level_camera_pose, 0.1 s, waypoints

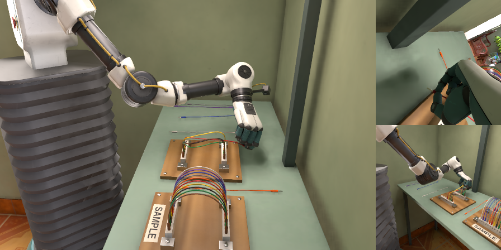R 165 476 817, -24 96 -12, 39 -2 -92, 0, tips 18 37 106, 19 51 108, 7 44 66, -10 42 59, -22 41 53. Base. Camera 513, 0 44 90, 100 1 0
R541619454476596488539498408000t500500500i500500500m500500500r500500500l500500500 B500500500

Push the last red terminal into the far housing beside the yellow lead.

R541618454476595480547493412001t503519488i504483486
